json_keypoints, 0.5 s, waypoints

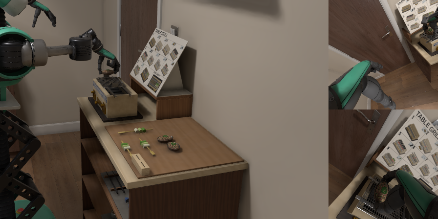R 584 119 988, -1 0 -100, 99 -15 -1, 63, tips 16 7 125, 24 85 126, 6 85 125, -10 43 56, -22 42 51. L 364 497 1189, 0 0 -100, -100 0 0, 96, tips 15 12 123, 21 -106 124, 4 -106 125, -13 -107 122, -28 -104 102. Base. Camera -257 -1741 1525, 51 79 -34, 85 -53 5
{"right": {"points": [584.8, 119.0, 1107.9, 543.2, 125.7, 988.1, 625.2, 112.9, 987.6], "thumb": [15.5, 6.9, 124.6], "index": [24.0, 85.0, 125.5], "middle": [6.2, 84.8, 125.4], "ring": [-10.1, 43.2, 55.7], "little": [-21.9, 41.8, 50.7]}, "left": {"points": [363.9, 497.2, 1308.6, 305.9, 497.2, 1188.6, 421.9, 497.1, 1188.6], "thumb": [15.1, 12.0, 123.1], "index": [21.1, -105.7, 124.2], "middle": [4.0, -106.2, 125.3], "ring": [-12.5, -106.9, 121.5], "little": [-28.1, -104.4, 102.2]}, "base": [0.0, 0.0, 0.000]}

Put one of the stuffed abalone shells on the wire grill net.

{"right": {"points": [586.5, 119.0, 1097.0, 551.5, 123.7, 977.4, 618.9, 113.7, 976.6], "thumb": [15.2, 18.2, 124.4], "index": [22.9, 80.4, 125.5], "middle": [6.2, 78.1, 125.0], "ring": [-10.2, 43.5, 55.6], "little": [-21.5, 41.8, 50.7]}, "left": {"points": [363.7, 497.6, 1308.5, 305.8, 497.6, 1188.4, 421.8, 497.5, 1188.5]}, "base": [-0.1, 0.1, 0.000]}
